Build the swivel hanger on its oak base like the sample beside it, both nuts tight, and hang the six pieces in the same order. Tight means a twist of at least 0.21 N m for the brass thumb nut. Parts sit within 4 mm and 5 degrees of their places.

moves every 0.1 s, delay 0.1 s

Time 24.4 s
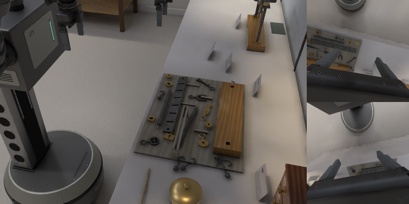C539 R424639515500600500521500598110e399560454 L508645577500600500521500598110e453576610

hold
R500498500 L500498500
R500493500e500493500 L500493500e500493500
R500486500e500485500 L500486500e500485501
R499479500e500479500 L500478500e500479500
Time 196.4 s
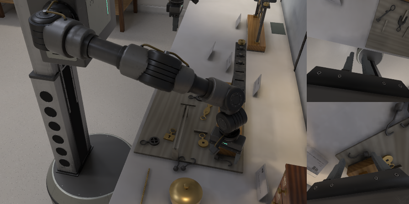C539 R564716441506599512412500547078e503616432 L525667600500600500477500403024e516572655

R501512501
R500507501
hold
R500501500
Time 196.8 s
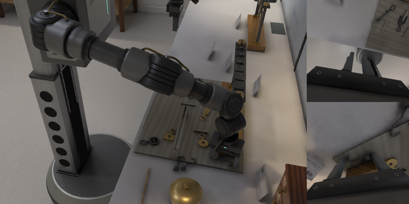C539 R564721441507599512412500547078e504620434 L525667600500600500477500403024e516572655

hold
R500500500500500500460
R500500500500500500460
R500500500500500500460
R500500500500500500460
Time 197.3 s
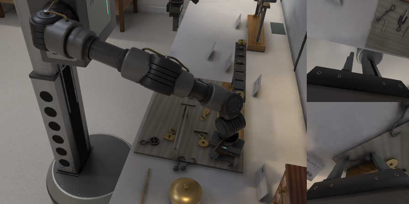C539 R564721441507599512412500547077e504620435 L525667600500600500477500403024e516572655

R500500500500500500490
R500500500500500500490
R500500500500500500490
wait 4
R491499500
R483499501
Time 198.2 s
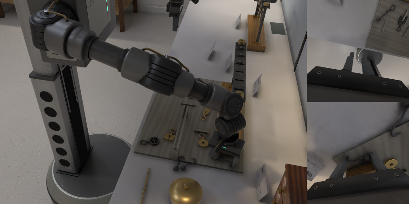C539 R564721441507599512412501547069e504620435 L525667600500600500477500403024e516572655

R479499500
R482500500
R490499500
hold
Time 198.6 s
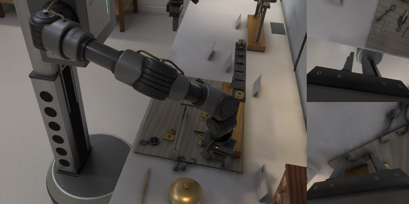C539 R557721441507599512412501547069e500618426 L525667600500600500477500403024e516572655

R500500501
hold
hold
R500499500500500500510
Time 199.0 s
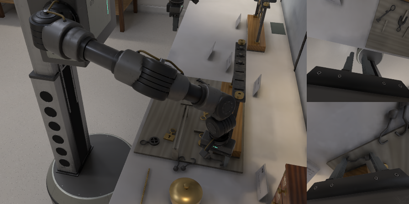C539 R557721442507599512412500547069e499617426 L525667600500600500477500403024e516572655

R500499500500500500508
hold
hold
hold
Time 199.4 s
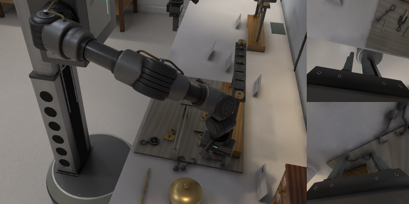C539 R557721442507599512412500547077e500617426 L525667600500600500477500403024e516572655

hold
hold
hold
R498486498499499500500
R497473497499496499500
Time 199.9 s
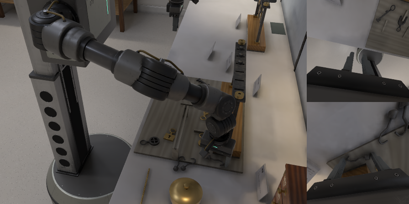C539 R556721442507599512411500547077e500617426 L525667600500600500477500403024e516572655

R496467498497487497500
R494473500495476496460
R493482503492463495460e497482494
R493490504489454494460e498486496
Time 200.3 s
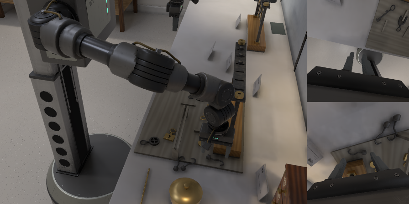C539 R555709441509599509403507525066e498608421 L525667600500600500477500403024e516572655

R492495505487450494467e498491497
R492495506486449495500e499491498
R492494506486449497500e501494502
R493494506486451499500e500497500
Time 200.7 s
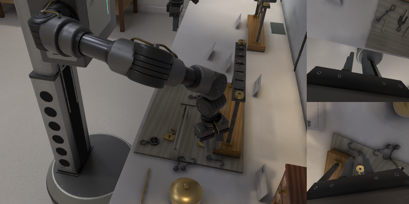C539 R551706443514599498411512455026e497603420 L525667600500600500477500403024e516572655

R494500505487458500500e499506498
R496505504490467500500
R499512501494480500500
R502517499497490500500
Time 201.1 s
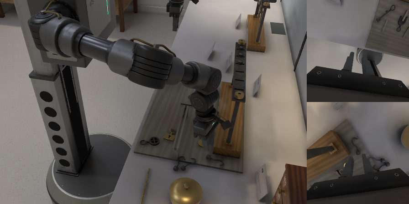C539 R549707445518598491448501415026e497604420 L525667600500600500477500403024e516573655

R502514499
hold
hold
hold
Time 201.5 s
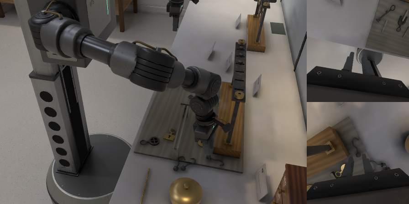C539 R550711445518598490452500412026e498607422 L525667600500600500477500403024e516572655

R502508499500501500500
R504516497
R504521497500501500500e501520503
R504519497e500521502
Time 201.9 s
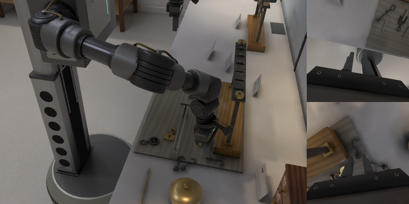C539 R551715444518598490451500413026e498609423 L525667600500600500477500403024e516573655

R502515498e499517501
R502510499
hold
hold
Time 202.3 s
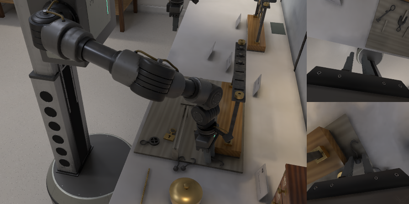C539 R552721443518598490451500413026e498616423 L525667600500600500477500403024e516572655

R500500500
R500500499500500500497
hold
R500500500500500500496
R500500500500500500497
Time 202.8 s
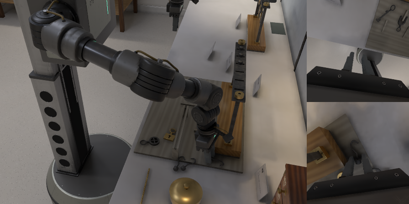C539 R552721443518598490451500413023e498616423 L525667600500600500477500403024e516572655

hold
R499500500500500500497
hold
R500499500500500500497
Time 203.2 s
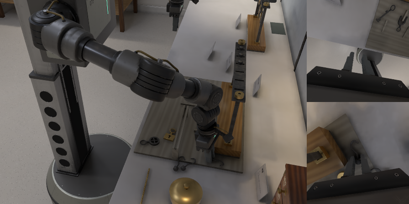C539 R552721443518598490451500413017e498616423 L525667600500600500477500403024e516572655

hold
hold
hold
hold
R499486502500501500500
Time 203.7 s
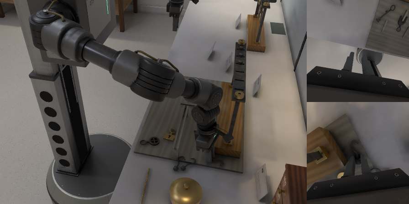C539 R552721443518598490451500413017e498616423 L525667600500600500477500403024e516572655

R497471506501502501500
R491460521502504502500
R482460537503506504500
R478462550504509505500
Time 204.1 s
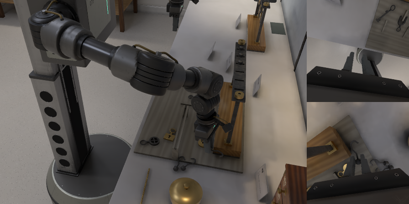C539 R550709449516598491448501415017e498610422 L525667600500600500477500403024e516572655

R477464554505510506500
R481464555505510507500
R488461555505509506500e514469532
R501458553504508506500e515463540
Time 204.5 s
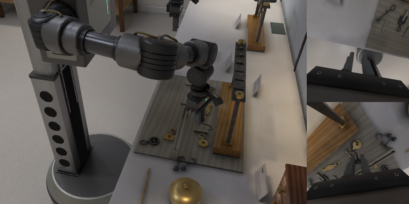C539 R542695470508600496437502423017e501602428 L525667600500600500477500403024e516572655

R514457548502507505500e514462547
R528456544502505504500e512465552
R537457538501504502500e510471555
R541459532501503502500e508480558
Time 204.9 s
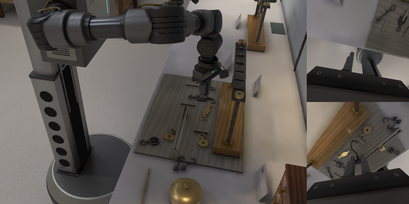C539 R549677488501600499430500428017e507588446 L525667600500600500477500403024e516572655

R541462527e505486560
R537468515501501501500
R531474504
R519477498
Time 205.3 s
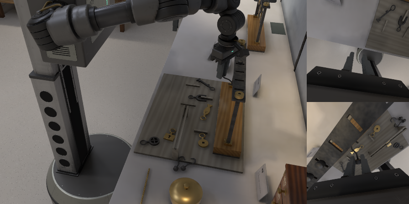C539 R565663497499600500429499430017e510582469 L525667600500600500477500403024e516572655

R508477498500500499500
R503476498e494481506
R504475498
R505475498500500499496
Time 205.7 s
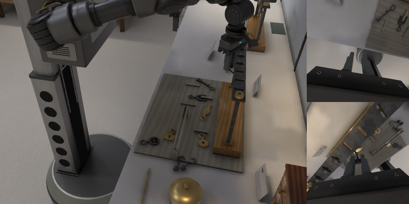C539 R568654496500600500428500430017e508578477 L525667600500600500477500403024e516572655

R506476499500500500508e495489515
R505475499500502500500
R502477499501507500500
R499484499504520499500e497491488
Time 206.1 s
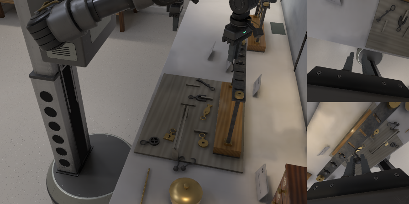C539 R571644496500600500427500431017e506573482 L525667600500600500477500403024e516572655

R498494499508534499500e500494471
R499499498511545500500e501497460
R500500497513548502500e500501457
R500499498514548504500
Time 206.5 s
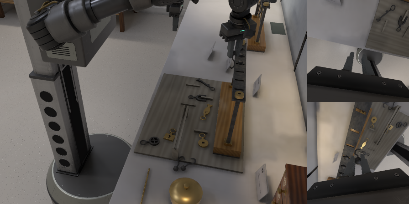C539 R570641496503599511404506474017e506570473 L525667600500600500477500403024e516572655

R499499500513545505500e499505462
R499499500510534505500
R499501500506521504500
R500501500503509502500
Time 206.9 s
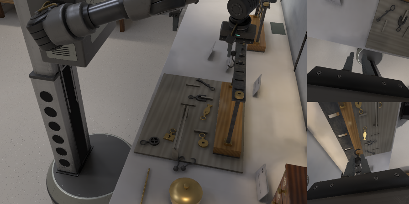C539 R570641495507597524404500529017e505572459 L525667600500600500477500403024e516572655

hold
hold
R499500500500500500500
hold
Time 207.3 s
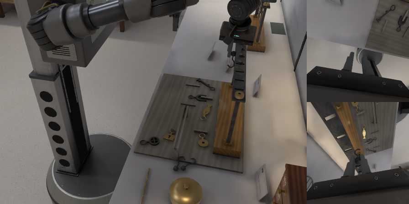C539 R570641496507597525406498533017e505573457 L525667600500600500477500403024e516572655

hold
hold
hold
R509500497497504499500
R518500494496507499500
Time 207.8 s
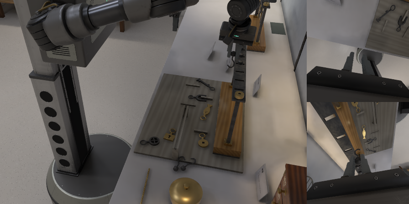C539 R570641495507597525406498533017e505573457 L525667600500600500477500403024e516572655

R522501494496506499500
R520503495498503499500
R512506497
R505508498
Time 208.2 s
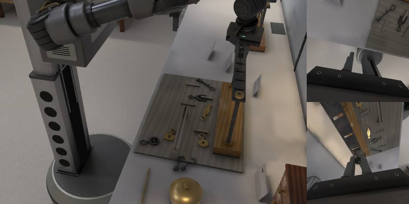C539 R577642493510597520408501540017e508575468 L525667600500600500477500403024e516572655

R500509499
R499508500
R499506501
hold
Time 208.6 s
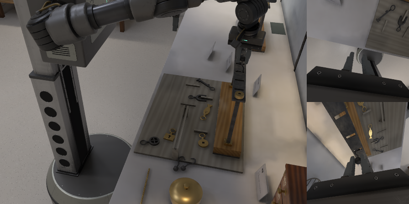C539 R578645493510597520408501540017e508578468 L525667600500600500477500403024e516572655

R500500499
R500499499
hold
hold
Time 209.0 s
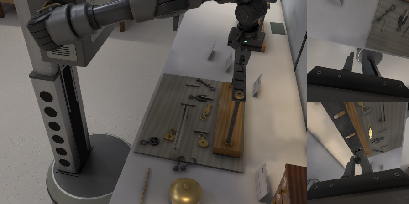C539 R579646493510597520408501540017e509578468 L525667600500600500477500403024e516572655

hold
R500507500
R500515500
R499520500
R500519500
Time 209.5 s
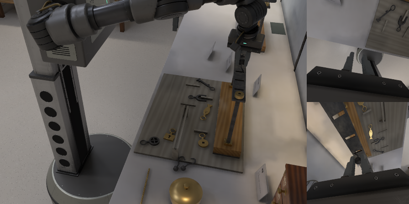C539 R579649493510597520409501540017e509580467 L525667600500600500477500403024e516572655

R499515500
R499510500
hold
R499501500500500500510
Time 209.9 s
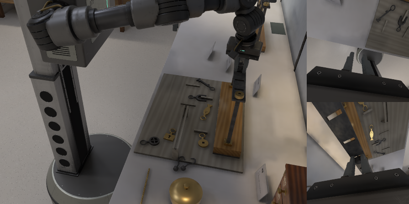C539 R578655493510597520408501540017e510583465 L525667600500600500477500403024e516572655

R499500500500500500507
hold
hold
hold
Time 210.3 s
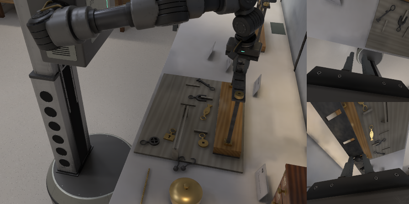C539 R578655493510597520408501540024e510583464 L525667600500600500477500403024e516572655

hold
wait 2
R499487499e498489503
R497476497499501501500e495482503
R487475491498502502500
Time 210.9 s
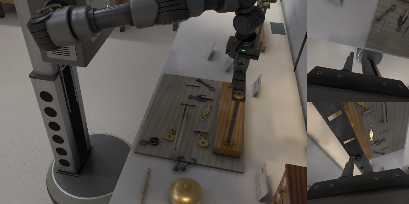C539 R578653493510597520409501540024e509582464 L525667600500600500477500403024e516572655

R474486483496504504493
R462501472495507506500e487482457
R454516465494508507500e485487450
R450524461493509507500e485493452
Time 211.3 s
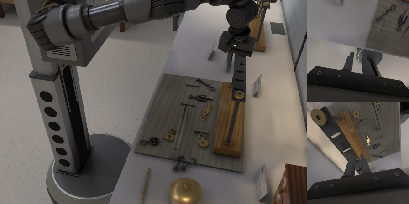C539 R567649485505599514412498547017e506574455 L525667600500600500477500403024e516572655

R451528462492509507500e486498460
R456533462492509508500e489505467
R462537463492509508500e494514473
R469543462492508507500e498521478
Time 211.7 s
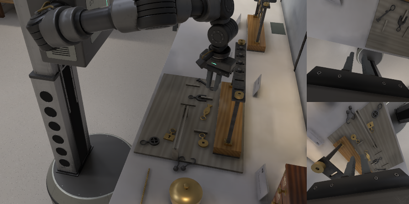C539 R548661469497600503419495558017e500573438 L525667600500600500477500403024e516572655

R475547462492508506500e500524483
R481551462492508505500e503529488
R485552464493507505500e505532493
R487553465493507504500e505536494
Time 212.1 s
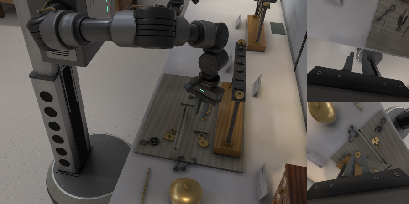C539 R538681454488599493426496567017e499583430 L525667600500600500477500403024e516572655

R488553465493507504500e504540494
R488552467493506504500
R488550470494505503500
R491540481496503501500
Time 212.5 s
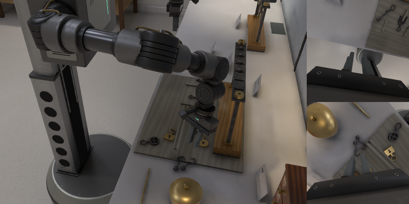C539 R533702441481597486433498574017e501598428 L525667600500600500477500403024e516572655

R494527490
R497514497499500500500
hold
hold
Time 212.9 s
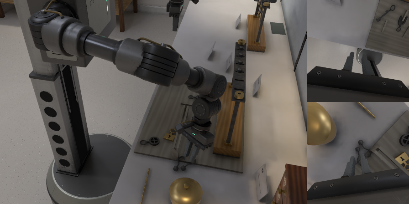C539 R531712437480597483434500575017e501607427 L525667600500600500477500403024e516572655

R500500500
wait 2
R498507499
R496515497
R495520496
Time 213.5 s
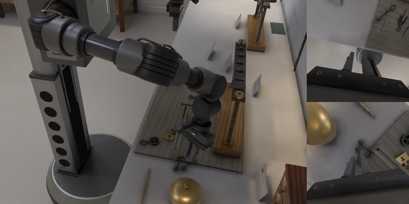C539 R531713437480597483434500575017e501608428 L525667600500600500477500403024e516572655

R496519496
R497515498500499500500
R498509498e497511497
R498505499
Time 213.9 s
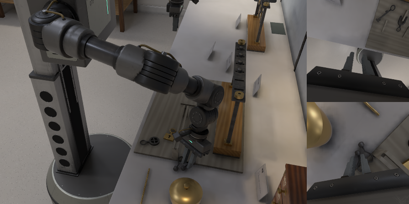C539 R529720435480597483434499575017e501614427 L525667600500600500477500403024e516572655

hold
hold
hold
R500499500500500500491
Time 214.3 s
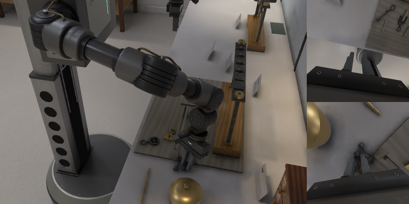C539 R529722435480597483434500575017e500616427 L525667600500600500477500403024e516572655

R500499500500500500491
R500500500500500500491
R499503499500500500495
hold
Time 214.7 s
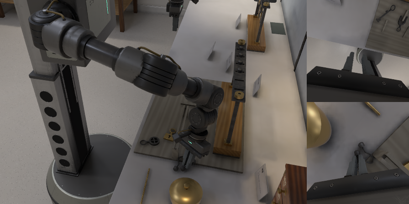C539 R529721435480597483434500575007e500615427 L525667600500600500477500403024e516572655

hold
R500501500
hold
hold
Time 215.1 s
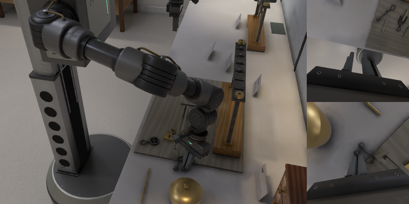C539 R529721435480597483434500575004e500615427 L525667600500600500477500403024e516572655

R500494501
R501488503500498501500
R503488511498493503500
R505493521497487505500
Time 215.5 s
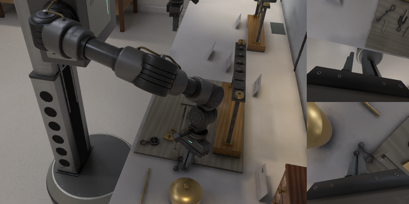C539 R529719435480596483433500574004e500614426 L525667600500600500477500403024e516572655

R506496527495484506500
R507496529495483507500
R506497528495483508500
R506497527496483508500
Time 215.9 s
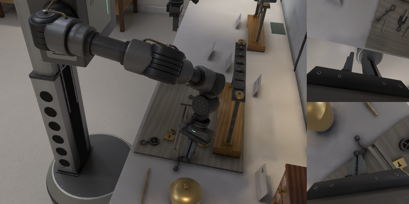C539 R531717445477594473420497560004e507614440 L525667600500600500477500403024e516572655

R505499523497486507500
R504501519498489506500
R502507511499494504500
R501510504
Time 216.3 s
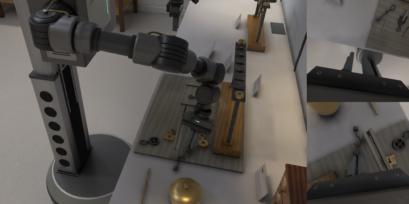C539 R534717454474590464410491543004e511616456 L525667600500600500477500403024e516572655

hold
R500503499
hold
hold
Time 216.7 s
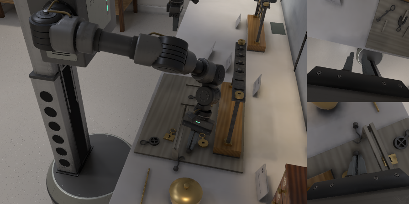C539 R534719455473589464409489541004e511619459 L525667600500600500477500403024e516572655

hold
R500500500500500500510
R500500500500500500508
hold
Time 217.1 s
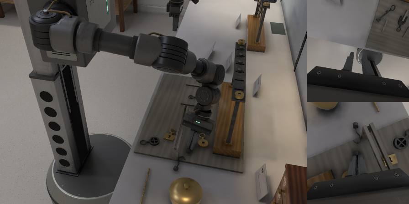C539 R534719455473589464409490541006e511619459 L525667600500600500477500403024e516572655

hold
hold
hold
hold
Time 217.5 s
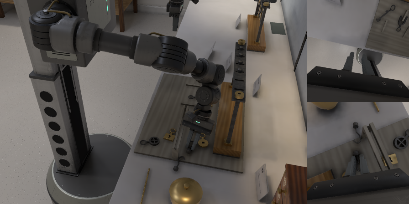C539 R534719455473589464409490541012e511619459 L525667600500600500477500403024e516572655

hold
hold
R503489504
R505478507501500499500
R505470507506500494500e500467476
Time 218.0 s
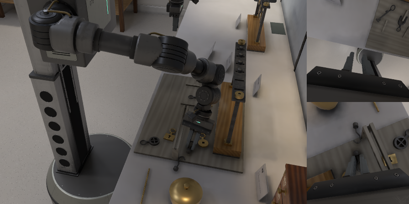C539 R534718456473589464410489541012e511618459 L525667600500600500477500403024e516572655

R501470503510500489514e493460452
R498479498513500487500
R495493495512501488500
R495506494508501492500
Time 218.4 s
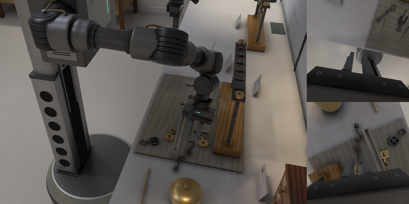C539 R535707457485595474408496540027e509605445 L525667600500600500477500403024e516572655

R497513496504500497500
R499511499
R500505500
hold
